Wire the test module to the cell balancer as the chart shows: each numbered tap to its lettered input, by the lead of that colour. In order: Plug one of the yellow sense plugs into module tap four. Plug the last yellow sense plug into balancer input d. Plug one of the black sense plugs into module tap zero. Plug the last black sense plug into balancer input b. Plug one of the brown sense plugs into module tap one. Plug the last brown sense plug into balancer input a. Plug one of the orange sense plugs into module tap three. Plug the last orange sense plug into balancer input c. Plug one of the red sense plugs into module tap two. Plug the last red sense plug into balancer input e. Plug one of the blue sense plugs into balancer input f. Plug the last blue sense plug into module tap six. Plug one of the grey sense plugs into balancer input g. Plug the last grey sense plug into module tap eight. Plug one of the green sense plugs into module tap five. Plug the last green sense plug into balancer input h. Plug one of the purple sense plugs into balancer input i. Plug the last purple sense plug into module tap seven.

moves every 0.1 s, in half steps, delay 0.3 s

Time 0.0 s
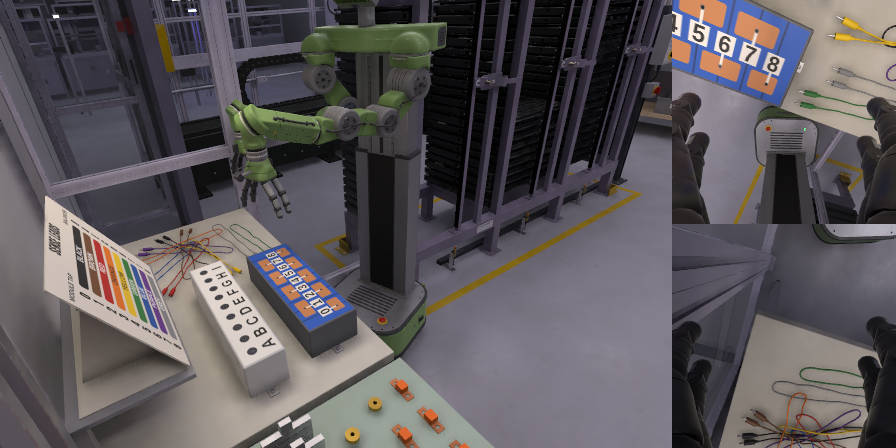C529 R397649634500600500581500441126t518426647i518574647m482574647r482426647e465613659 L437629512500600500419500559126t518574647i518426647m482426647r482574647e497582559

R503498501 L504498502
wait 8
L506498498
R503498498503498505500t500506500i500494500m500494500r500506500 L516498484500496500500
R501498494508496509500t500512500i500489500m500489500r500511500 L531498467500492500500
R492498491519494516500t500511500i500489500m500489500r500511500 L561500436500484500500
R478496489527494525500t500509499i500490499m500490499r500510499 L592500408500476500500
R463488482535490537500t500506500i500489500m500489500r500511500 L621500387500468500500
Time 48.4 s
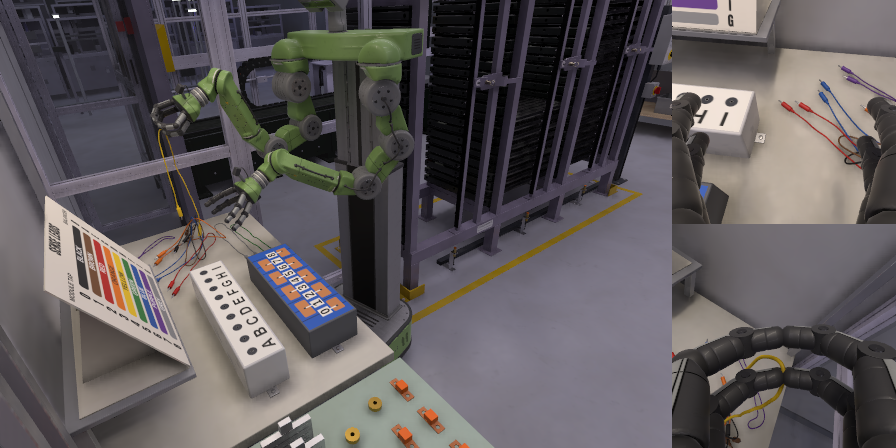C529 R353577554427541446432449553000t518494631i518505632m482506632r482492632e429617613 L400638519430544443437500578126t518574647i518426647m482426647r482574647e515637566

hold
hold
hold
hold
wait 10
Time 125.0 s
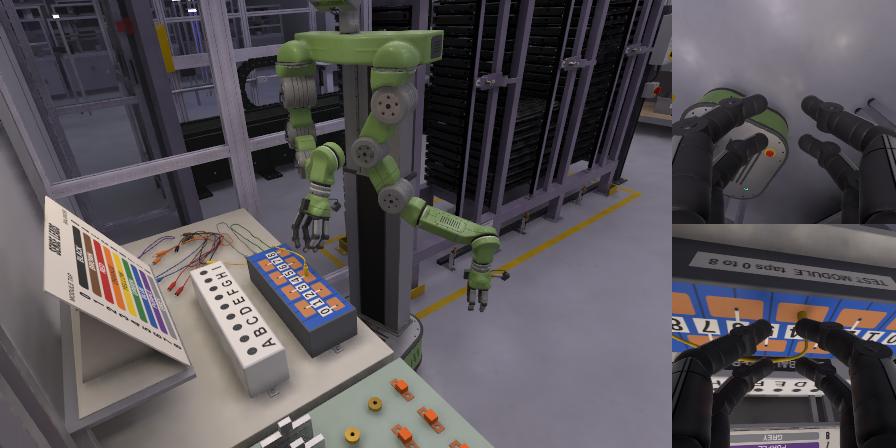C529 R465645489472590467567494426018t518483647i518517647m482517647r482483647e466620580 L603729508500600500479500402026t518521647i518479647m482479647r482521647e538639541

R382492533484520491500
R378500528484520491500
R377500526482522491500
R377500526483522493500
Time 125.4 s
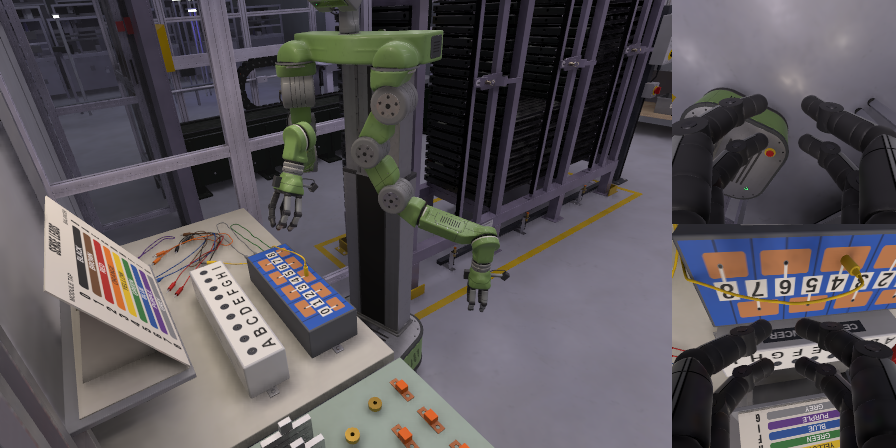C529 R447636498474589462557482420018t518483647i518517647m482517647r482483647e461621587 L603729509500600500479500402026t518521647i518479647m482479647r482521647e538639541

R376500525481520494500
R377502522481520494500
R377502519479520495500
R387504512482520498500
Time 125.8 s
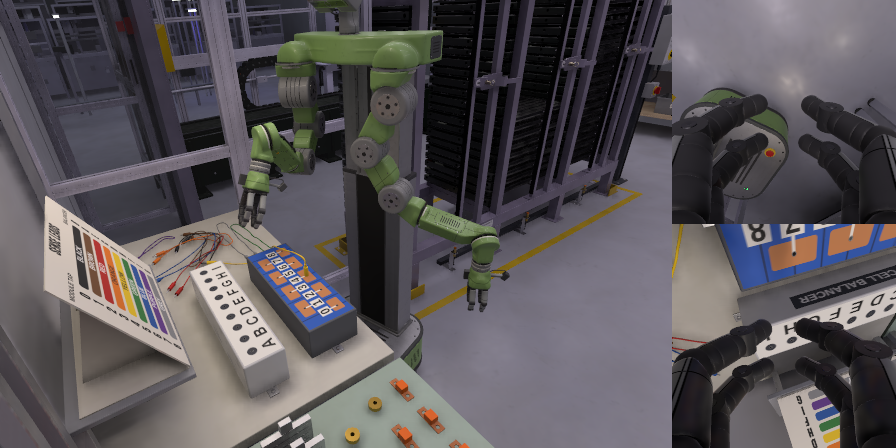C529 R419636503474585454542467415018t518483647i518517647m482517647r482483647e456626593 L603729509500600500479500402026t518521647i518479647m482479647r482521647e538639541

R402506507484518499500
R432508503490512500500
R461510500493506500500
R486508500
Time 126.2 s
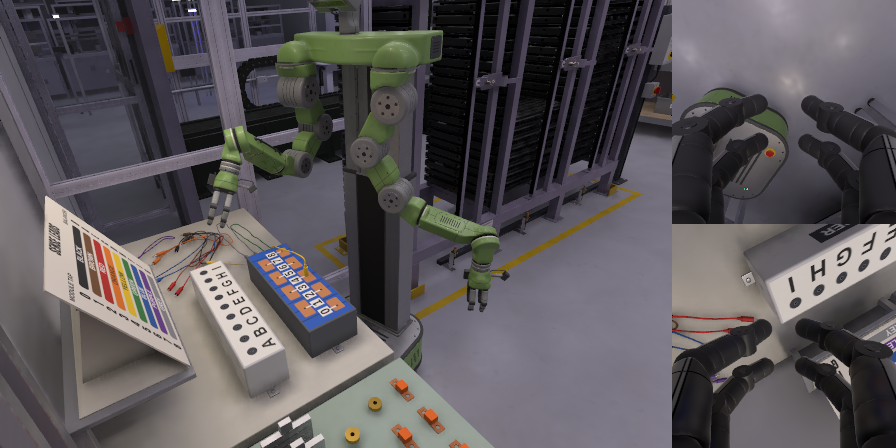C529 R398637506472580447530455416018t518483647i518517647m482517647r482483647e452627593 L603729509500600500479500402026t518521647i518479647m482479647r482521647e538639541

hold
hold
hold
hold
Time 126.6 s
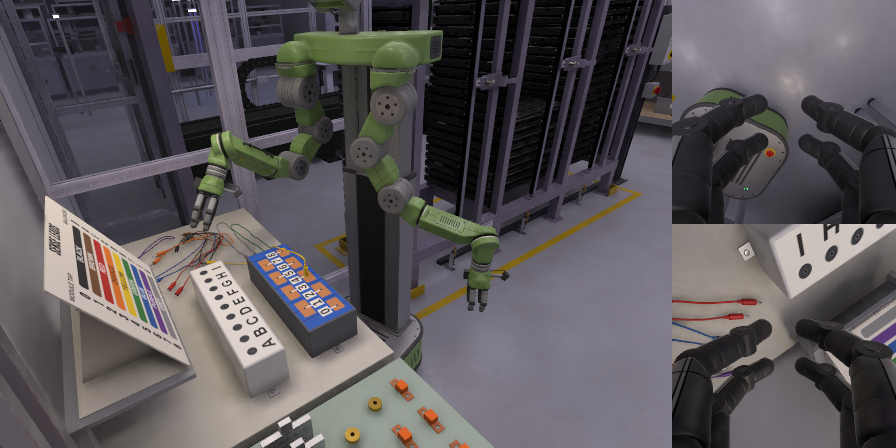C529 R388639506470578445525451417018t518483647i518517647m482517647r482483647e450628592 L603729508500600500479500402026t518521647i518479647m482479647r482521647e538639541

hold
R500500500
hold
R500500500
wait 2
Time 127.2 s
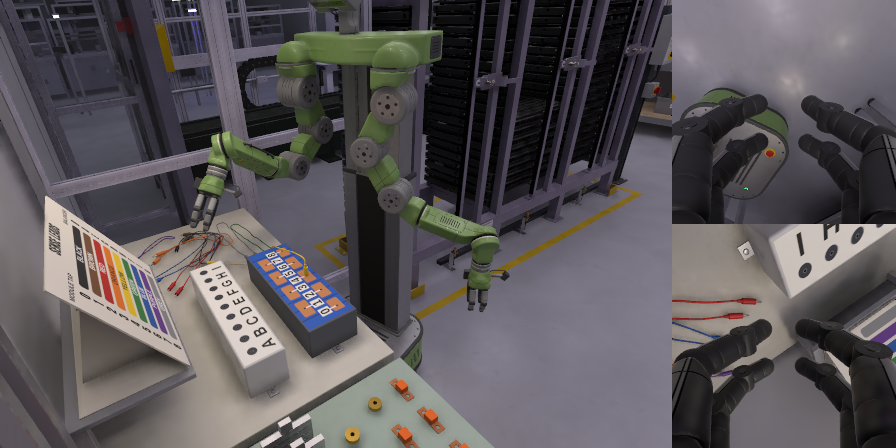C529 R388639506469577445525451417018t518483647i518517647m482517647r482483647e450628592 L603729509500600500479500402026t518521647i518479647m482479647r482521647e538639541

hold
B499506500
B497517500
B495529500
B493540500
B491549500
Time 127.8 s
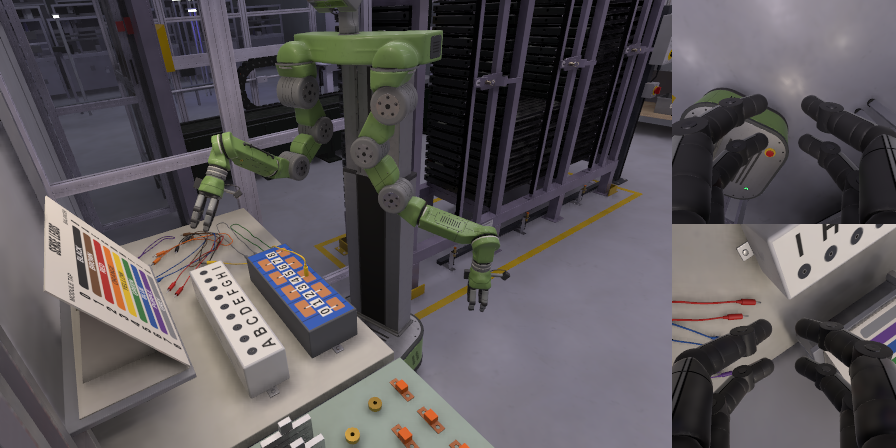C529 R389639505470577444525450417018t518483647i518517647m482517647r482483647e452628591 L605728508501600500479500402026t518521647i518479647m482479647r482521647e541639539

B490556500
B489559501
B489560501
B489558500
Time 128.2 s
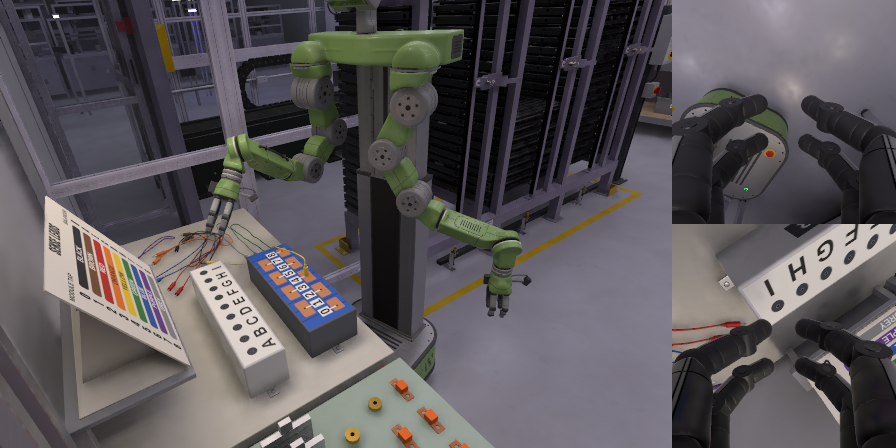C529 R407639495469577445526451417018t518483647i518517647m482517647r482483647e469628581 L622729497500600500479500402026t518521647i518479647m482479647r482521647e558639529

B490553500
B492546500
B494537500
B495526500
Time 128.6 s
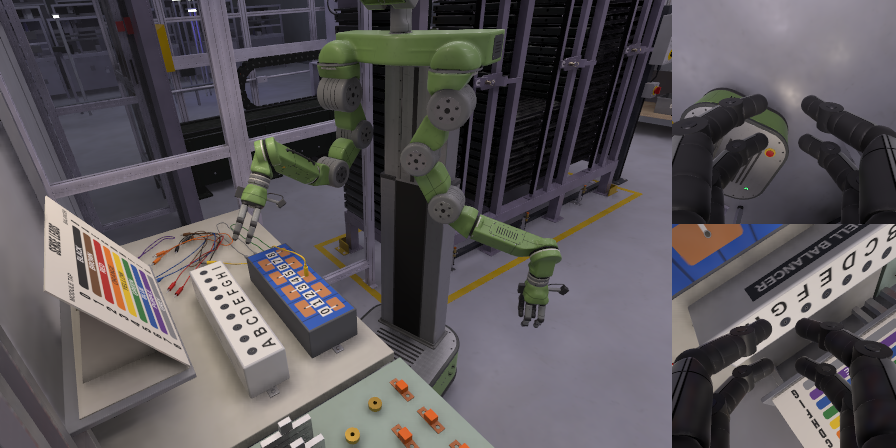C529 R429639482469577445526451417018t518483647i518517647m482517647r482483647e490628569 L644729485500600500479500402026t518521647i518479647m482479647r482521647e579639518

B497513501
hold
hold
hold
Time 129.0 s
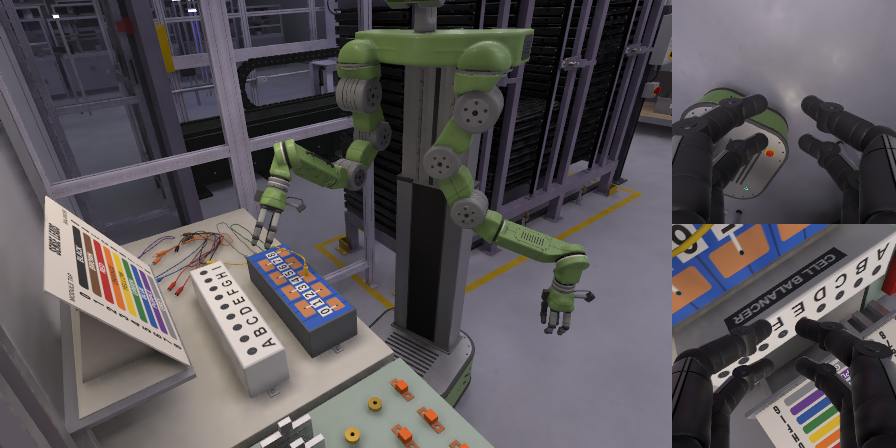C529 R440639476469577445526451417018t518483647i518517647m482517647r482483647e501628563 L655729479500600500479500402026t518521647i518479647m482479647r482521647e589639512

hold
hold
hold
hold
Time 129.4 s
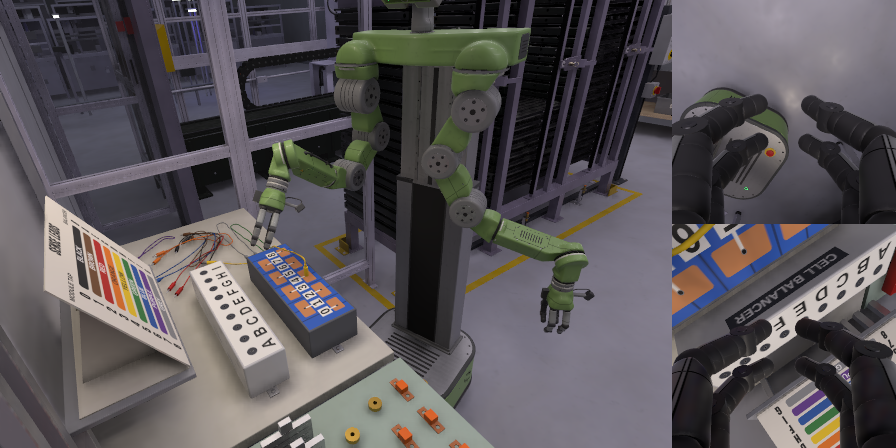C529 R438639477469577444525450417018t518483647i518517647m482517647r482483647e501628563 L654728480501600500479500402026t518521647i518479647m482479647r482521647e589639512

hold
hold
R494498499501506497500
R494498495501514494500
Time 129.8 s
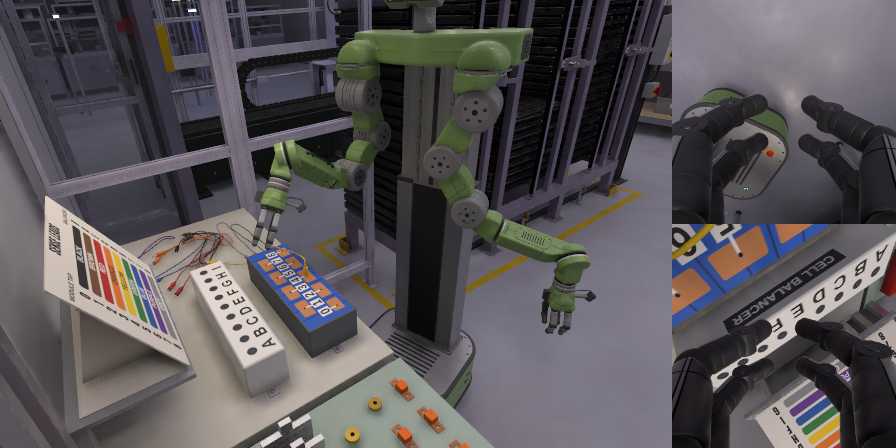C529 R439639476469577445526451417018t518483647i518517647m482517647r482483647e501628563 L654729480500600500479500402026t518521647i518479647m482479647r482521647e589639512

R487496492501526487500
R479494495504536481500
R472494502502548474500
R464492508500554471500
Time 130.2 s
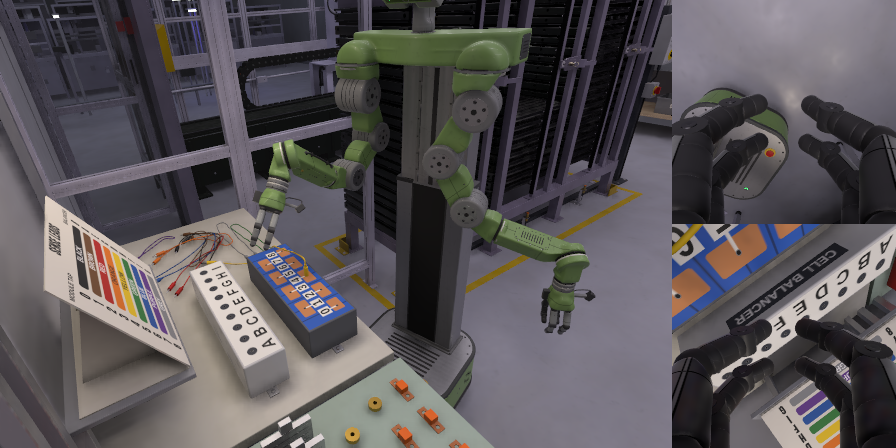C529 R438639476468579447519450415018t518483647i518517647m482517647r482483647e500627562 L654729480500600500479500402026t518521647i518479647m482479647r482521647e589639512

R459492514496556469500
R458492517493558468500
R456494521491558470500
R455496523488556472500
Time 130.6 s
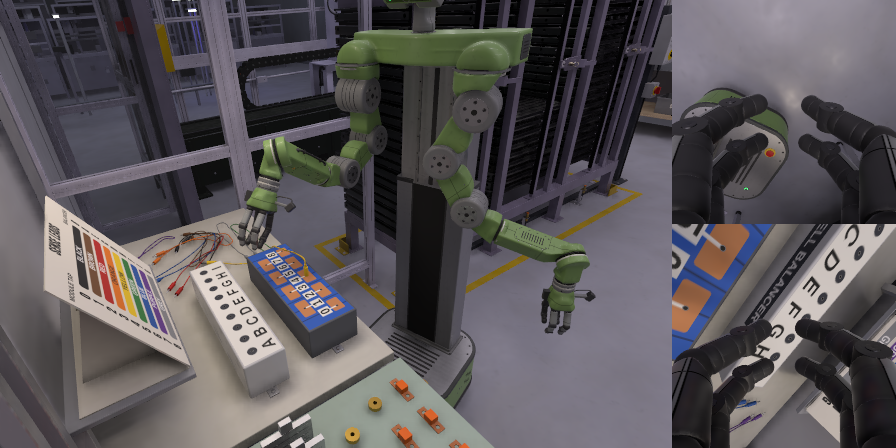C529 R431638476467585459479451415018t518483647i518517647m482517647r482483647e495622556 L654729480500600500479500402026t518521647i518479647m482479647r482521647e589639512

R454502525483556473500
R453506527480558475500
R451512531480558478500
R452514533476556480500
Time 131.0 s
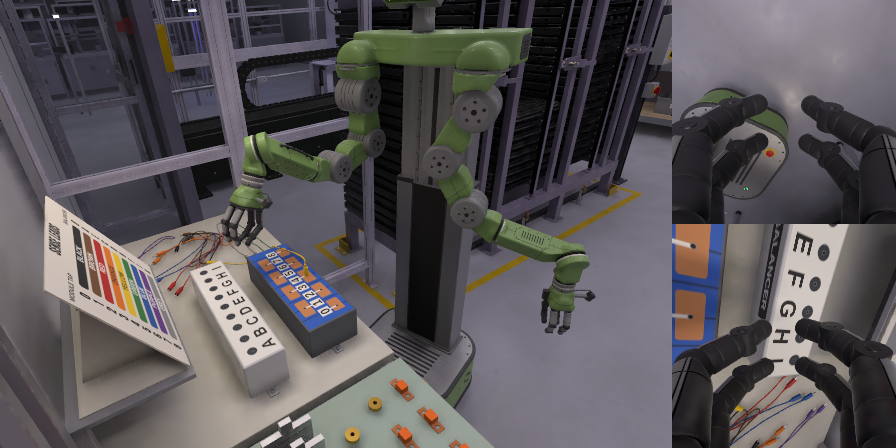C529 R421638481471589465433455441018t518483647i518517647m482517647r482483647e488615552 L654729480500600500479500402026t518521647i518479647m482479647r482521647e589639512

R453520535473556482500
R455524536473556485500
R453526537472556488500
R454528539472556490500
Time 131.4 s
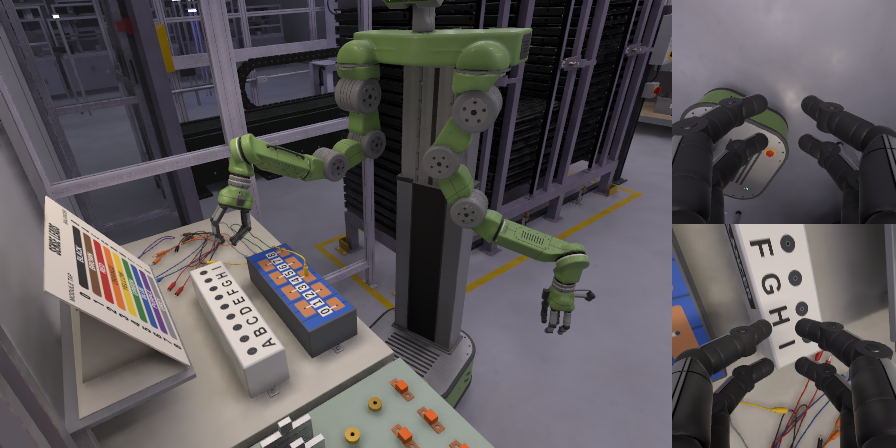C529 R412640486471588463412461475018t518483647i518517647m482517647r482483647e485614554 L654729480500600500479500402026t518521647i518479647m482479647r482521647e589639512

R455532541469556494500
R456534542467554498500
R459538546467554501500
R461538546469556504500
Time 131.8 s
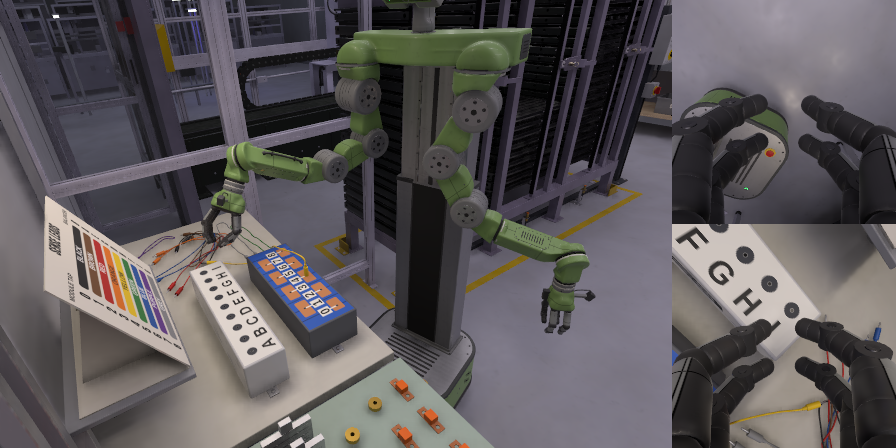C529 R402646494463583459407469520018t518483647i518517647m482517647r482483647e486618559 L654729480500600500479500402026t518521647i518479647m482479647r482521647e589639512

R463542545468556507500
R464544547471554510500e535540522 Le500498500
R468548552470554513500
R471550554471554518500
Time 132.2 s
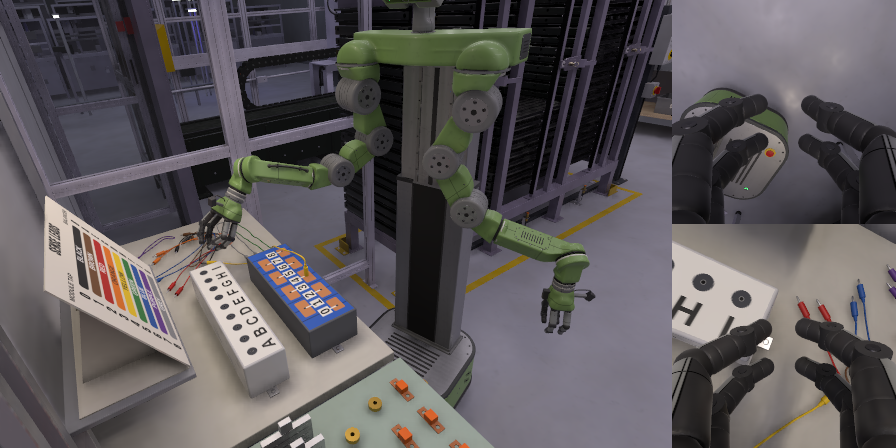C529 R392654503446573459424478561018t518483647i518517647m482517647r482483647e491624565 L654729480500600500479500402026t518521647i518479647m482479647r482521647e589639512

R479554558472550519500
R485556563474548523500
R494556565479542522500
R500548556483534521500
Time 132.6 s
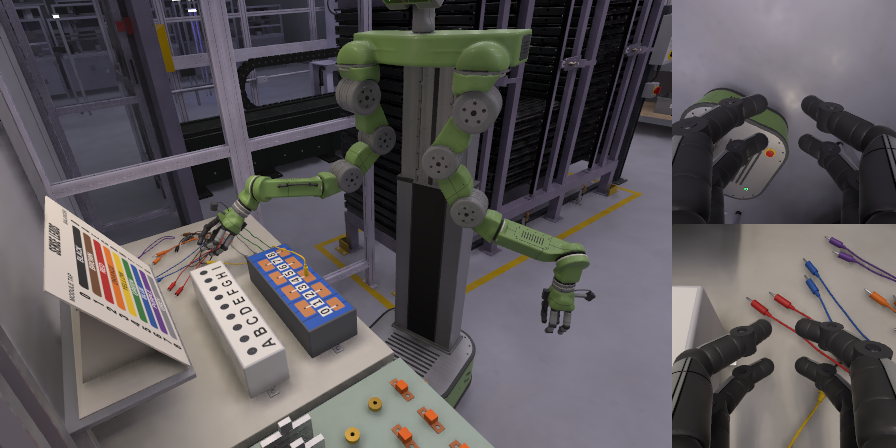C529 R385664514426560469454489588018t518483647i518517647m482517647r482483647e498631569 L654729480500600500479500402026t518521647i518479647m482479647r482521647e589639512

R500536542489522515500
R499524527494512509500
R499510513499506506500
hold
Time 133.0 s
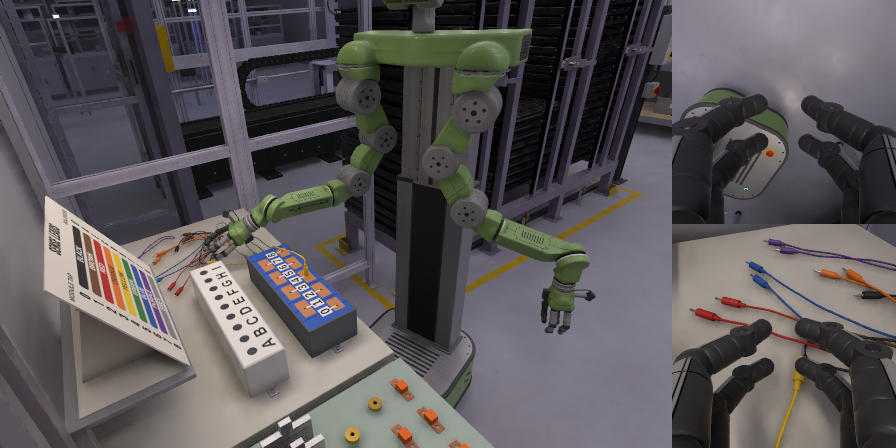C529 R383674526412545483481499598018t518483647i518517647m482517647r482483647e505637573 L654729480500600500479500402026t518521647i518479647m482479647r482521647e589639512

R501500502
R501500502500500500500
Re500490500 Le503488498
R501508502500496500500
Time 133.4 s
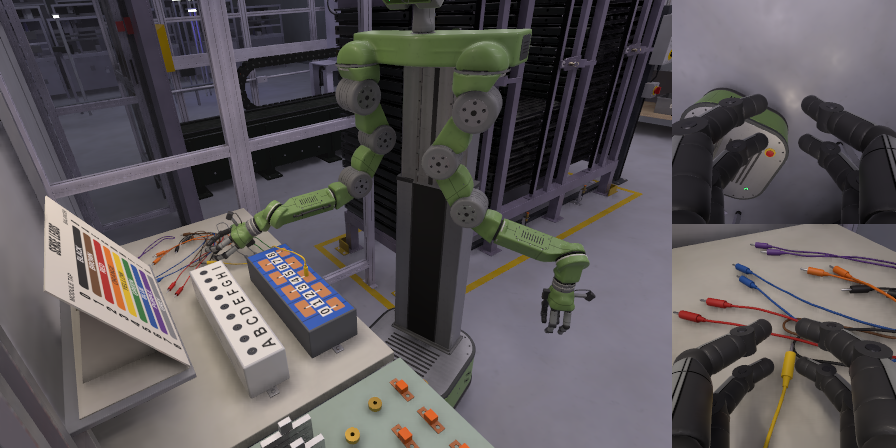C529 R383676529410542486484500599018t518483647i518517647m482517647r482483647e506639573 L654729480500600500479500402026t518521647i518479647m482479647r482521647e589639512

R502520503500492500500
R503534505500492500500
R502532503500492500500
R501526502
R501518502
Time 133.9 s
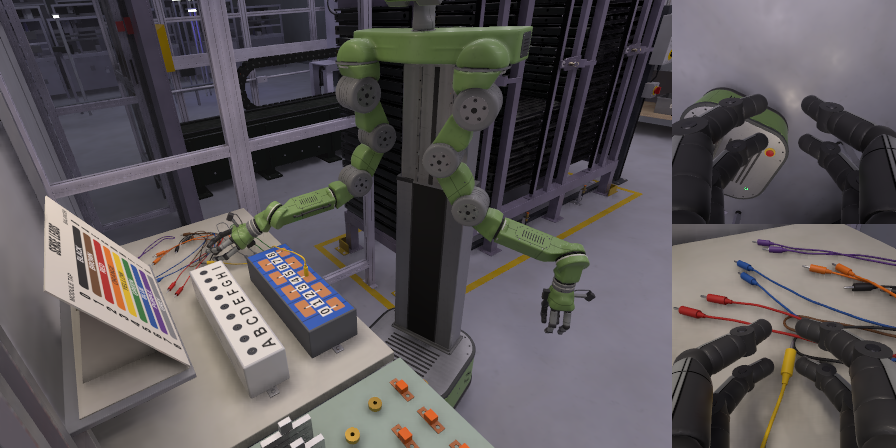C529 R383679529411542483481500598018t518483647i518517647m482517647r482483647e507639574 L654729480500600500479500402026t518521647i518479647m482479647r482521647e590637512

hold
R500502500
Rt500503500i500497500m500496500r500503500
R501502502t500505500i500495500m500494500r500505500
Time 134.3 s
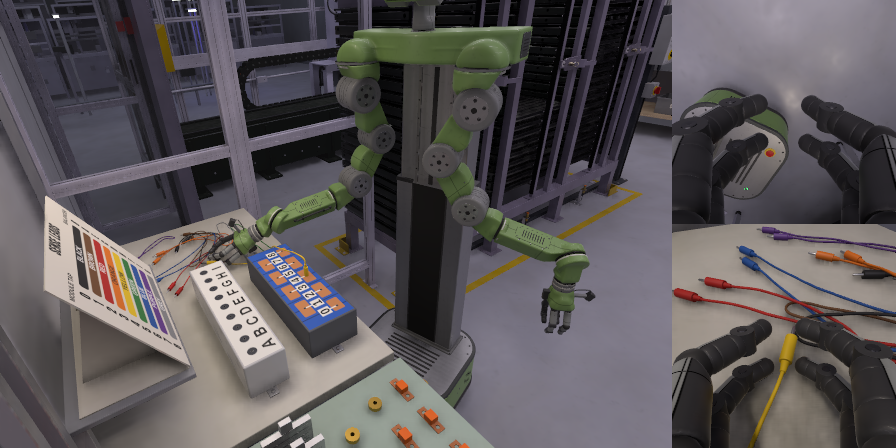C529 R383684529411542481478500598018t518483647i518517647m482517647r482483647e506639574 L654729480500600500479500402026t518521647i518479647m482479647r482521647e590637512

Rt500505500i500495500
Rt500505500i500494500m500493499r500505500
Rt500505500i500494500m500493499r500505500
Rt500505500i500494500m500493499r500505500
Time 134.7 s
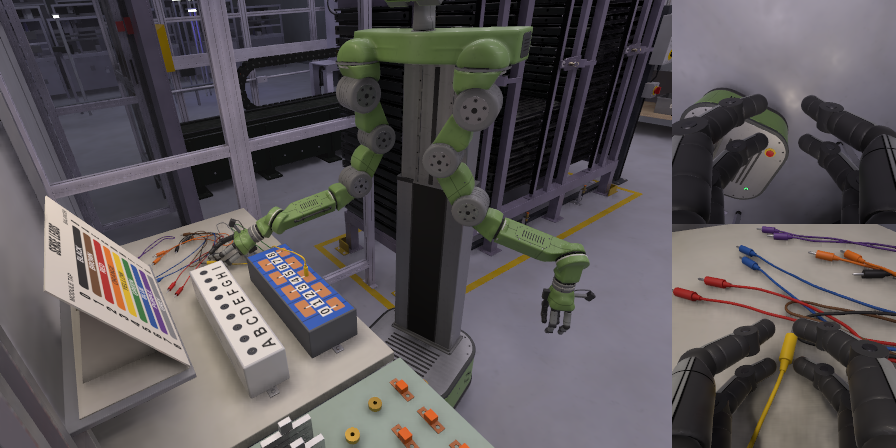C529 R383684529411542481478500598011t518487647i518514647m482515647r482486647e506639574 L654729480500600500479500402026t518521647i518479647m482479647r482521647e590637512

Rt500505500i500494500m500494500r500506500
Rt500502499i500496498m500495498r500504498
Rt500504497i500492495m500490495r500509495
Rt500510495i500485492m500483492r500517492
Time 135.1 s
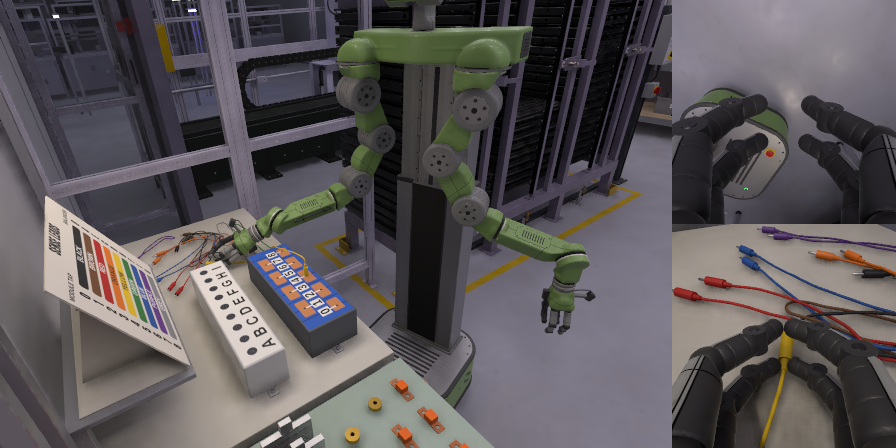C529 R383684529411542481478500598000t518493647i518508647m482510647r482490647e506639574 L654729480500600500479500402026t518521647i518479647m482479647r482521647e590637512

Rt500511496i500486494
Rt500510496
hold
hold
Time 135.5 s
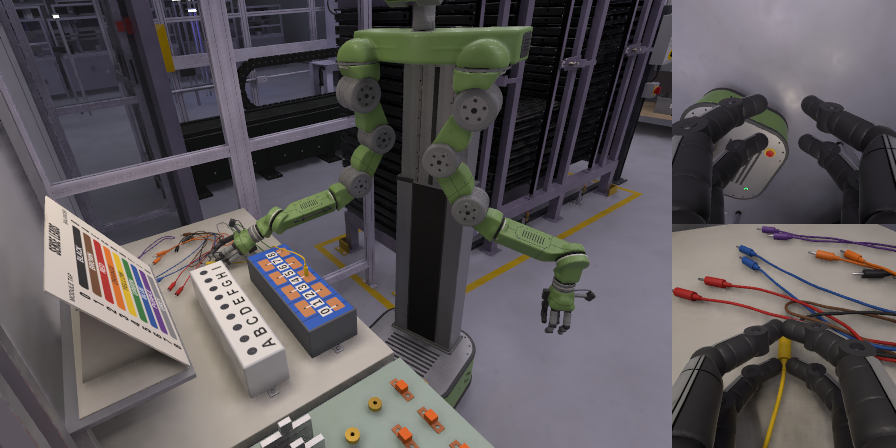C529 R383684529411542481478500598000t518495646i518506646m482508647r482491647e506639574 L654729480500600500479500402026t518521647i518479647m482479647r482521647e590637512

Rt500505497i500491495m500489495r500511495
R498502501t500497499i500501499m500498498r500502498
Rt500492500i500507500m500505499r500496500
Ri500508501m500506500r500495500
Rt500495501r500495500
Rm500504501r500495501
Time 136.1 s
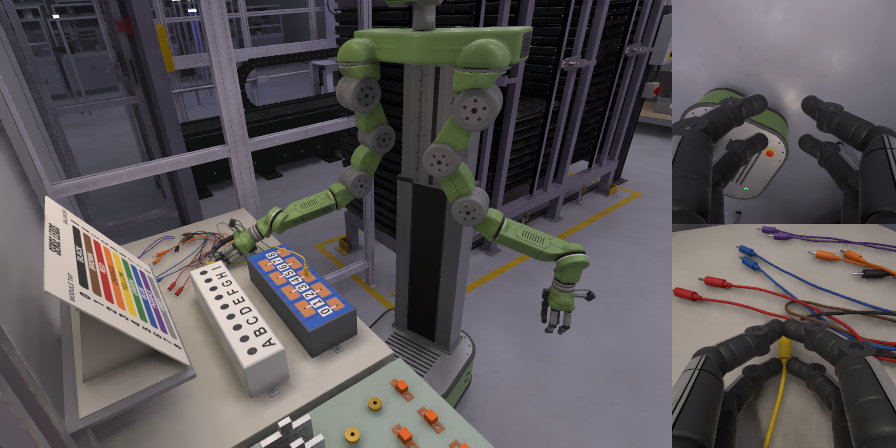C529 R383684529411542481478500598000t518492646i518506646m482509647r482490646e506639574 L654729480500600500479500402026t518521647i518479647m482479647r482521647e590637512

Rr500496501
Rt500503500i500497500m500499501r500500501
Rt500505500i500495500m500496500r500504500
Rt500505500i500494500m500495500
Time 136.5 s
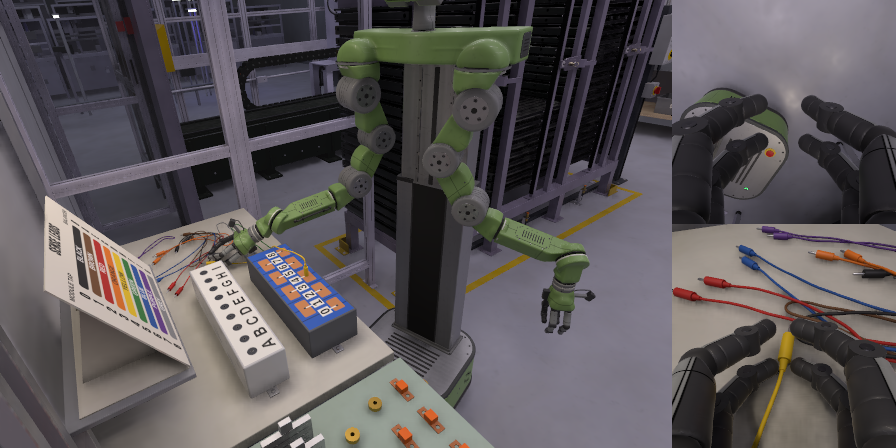C529 R383684529411542481478500598011t518486647i518513647m482513646r482486646e506639573 L654729480500600500479500402026t518521647i518479647m482479647r482521647e590637512

Rt500505500i500494500m500494500r500505500
Rt500505500i500494500m500494500r500505500
Rm500494500r500501500
Rt500503498i500495497m500495497r500505497
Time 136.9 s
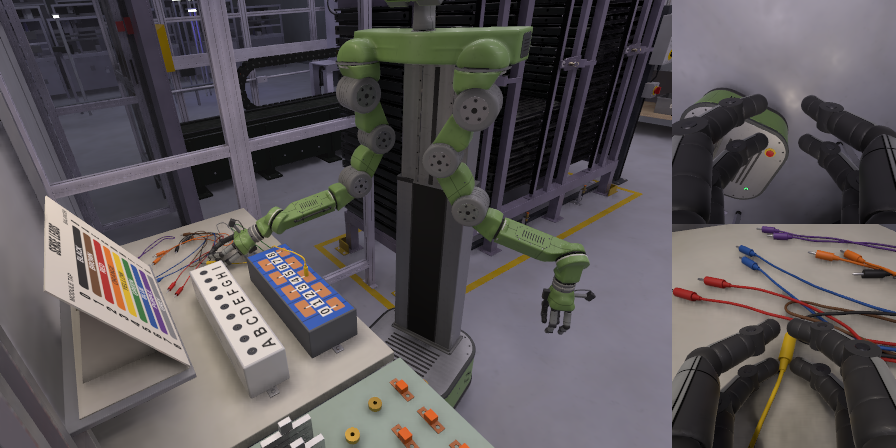C529 R383684529411542481478500598003t518491647i518510647m482512647r482488647e506639574 L654729480500600500479500402026t518521647i518479647m482479647r482521647e590637512

Ri500495496m500494496
Ri500495497
Rt500508497i500489495m500488495r500511496
Rt500511496i500485494m500484494r500515495
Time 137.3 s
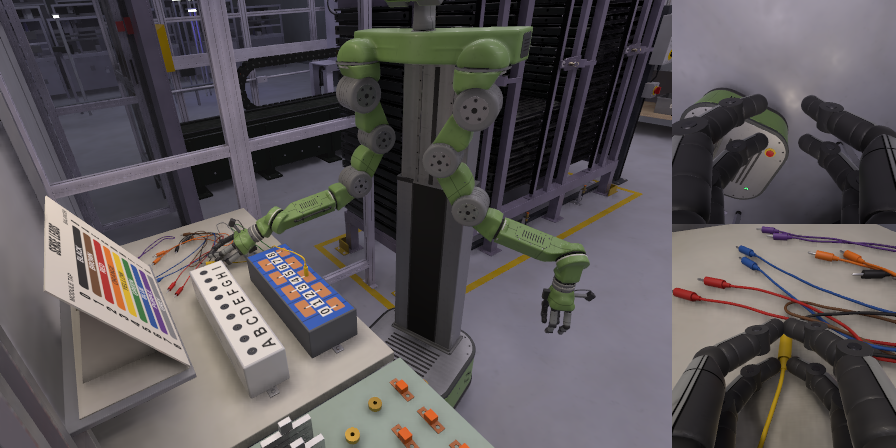C529 R383684529411542481478500598000t518493647i518506647m482509647r482490647e506639574 L654729480500600500479500402026t518521647i518479647m482479647r482521647e590637512

Rt500510496
Rr500514494
R500500500i500485493
R503490501499500498500
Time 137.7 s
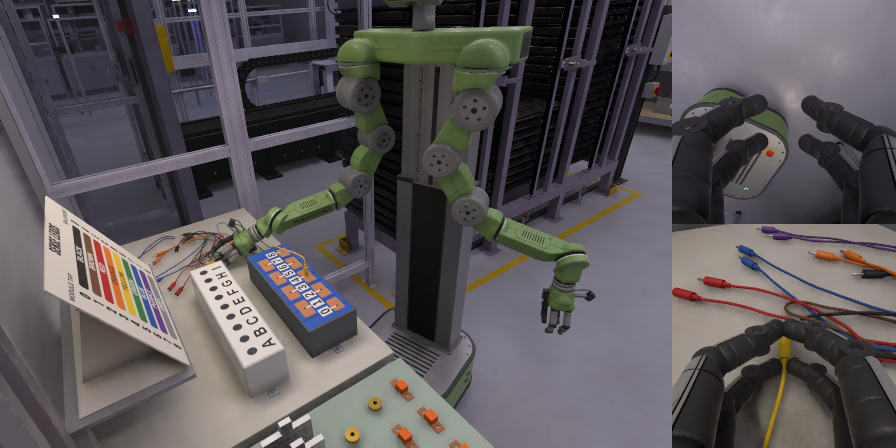C529 R383684529411542481478500598000t518495646i518506646m482509647r482491646e506639574 L654729480500600500479500402026t518521647i518479647m482479647r482521647e590637512

R505474497501500497500
R499450488503496493500m500485493
R491434477504490488500
R483436473505476482500
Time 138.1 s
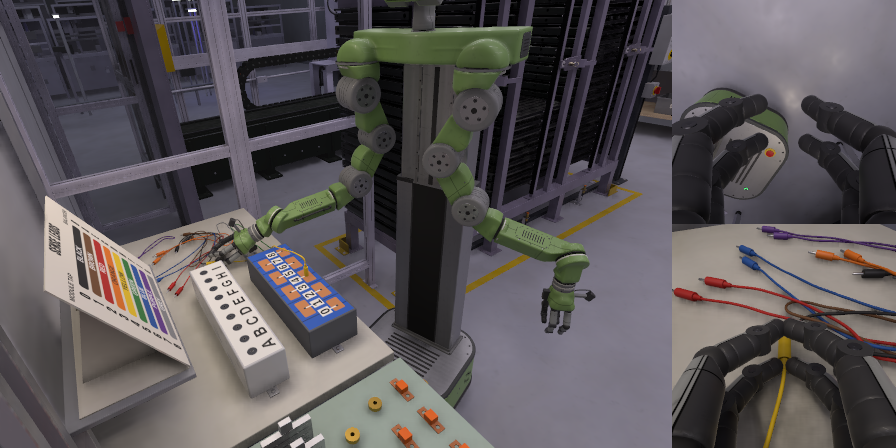C529 R384683529412543480478500598000t518495646i518506647m482508647r482491647e506639574 L654729480500600500479500402026t518521647i518479647m482479647r482521647e590637512

R477444470509460477500
R475454471510450476500
R476458473511444478500
R480464478514442478500
